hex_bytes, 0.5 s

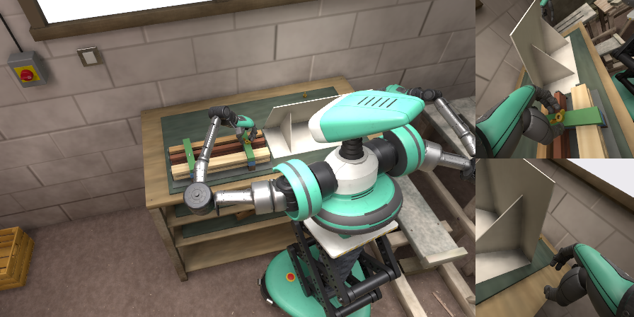R 593 1002 1156, -29 91 29, -64 -41 65, 38, tips 15 20 124, 24 73 125, 7 73 125, -10 40 66, -21 39 59. L -4 1012 969, 1 100 0, -83 1 -56, 26, tips 15 -28 124, 24 -69 125, 6 -69 125, -10 -41 62, -21 -39 56. Base. Camera 1141, -3 76 65, 100 4 0

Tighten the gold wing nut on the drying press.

8008008008008008009A58008008008008008008008008008008008008008008008008008008008008008ED8008047FD7F97EC8088008008008017FD8357F780281A800800800
